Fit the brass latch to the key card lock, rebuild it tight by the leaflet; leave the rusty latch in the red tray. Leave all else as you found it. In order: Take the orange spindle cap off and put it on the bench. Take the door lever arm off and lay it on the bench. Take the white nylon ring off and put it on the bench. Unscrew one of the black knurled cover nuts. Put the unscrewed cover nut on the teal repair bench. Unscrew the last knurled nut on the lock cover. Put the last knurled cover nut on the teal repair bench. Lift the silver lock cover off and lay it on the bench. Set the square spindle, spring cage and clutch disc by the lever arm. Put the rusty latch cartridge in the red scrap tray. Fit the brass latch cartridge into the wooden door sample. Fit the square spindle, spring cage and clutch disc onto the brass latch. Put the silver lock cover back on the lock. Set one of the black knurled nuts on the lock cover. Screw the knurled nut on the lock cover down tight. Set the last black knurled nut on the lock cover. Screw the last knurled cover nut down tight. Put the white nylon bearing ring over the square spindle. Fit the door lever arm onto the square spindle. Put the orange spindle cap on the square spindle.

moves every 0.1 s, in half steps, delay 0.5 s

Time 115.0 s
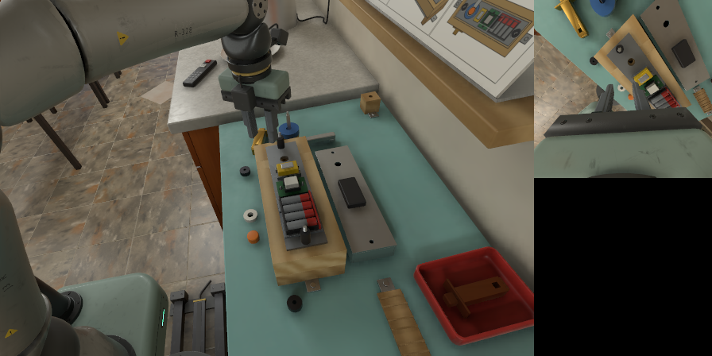C545 R487590368500600500589500455033e435524294

R489564597502484499500
R487566585502488499500
R489558563500494500500
R495544541
R500522518502500499500
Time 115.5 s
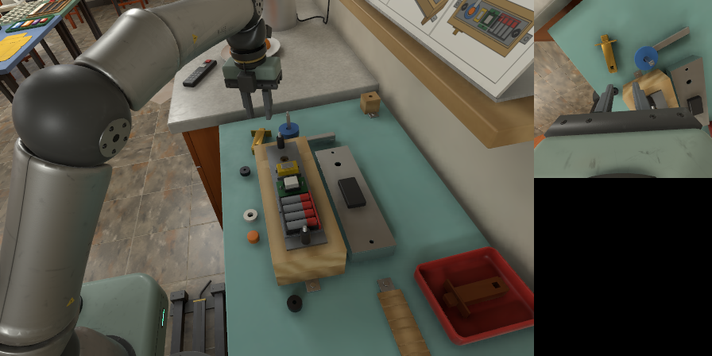C545 R482602402499600500597501476033e450542320

hold
hold
R502500499
R500504500
R500522500
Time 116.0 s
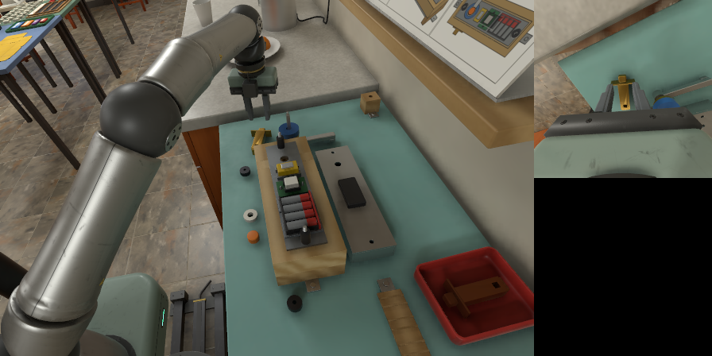C545 R480616419499600499599500484033e452553334

R502540499500498500500
R502548499
R500544500
R500528500
R500512500
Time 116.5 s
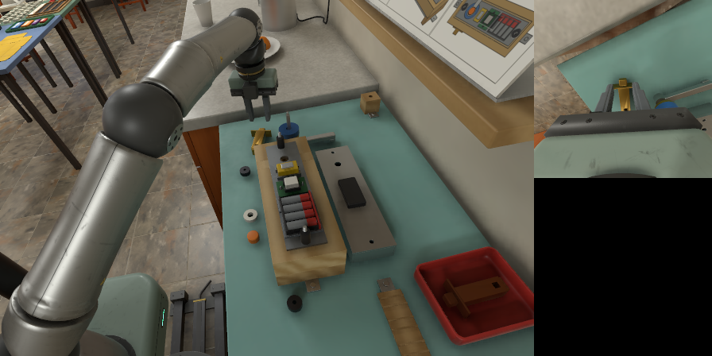C545 R480618420500600500599500484033e452554334

R500504500
hold
R500500500500500500467
hold
hold
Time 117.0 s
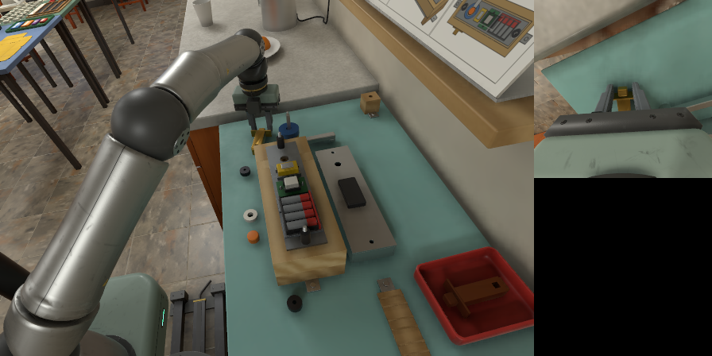C545 R480628420500600500599500484033e454555334

hold
hold
hold
R500494500
R499484498
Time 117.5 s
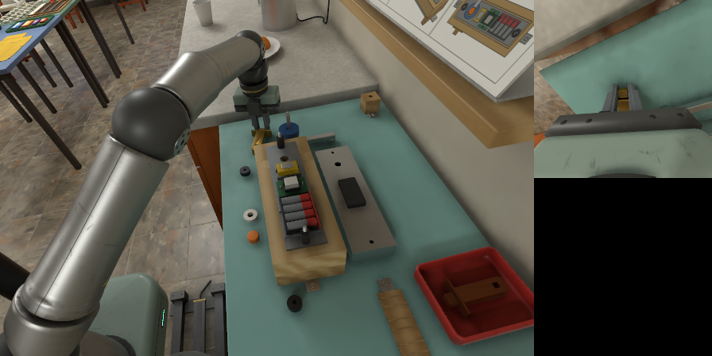C545 R480628420500600500599500484017e454555334

R496454495500490500500
R496430493500482500500e497486487
R498446494500488500500
hold
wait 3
R499500498498500501500
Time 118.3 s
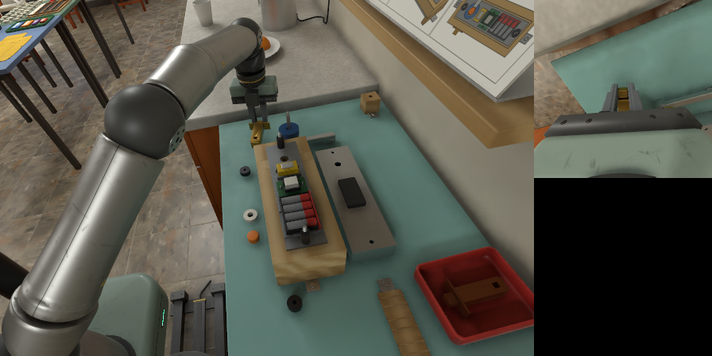C545 R480618419500600501600500493017e453553332

R497504500e492498506
R496510498496498501500e483496511
R493514498e476494515
R495512497496498501500e470492517
R496508498e464490519
R500504500497500500500e462492520
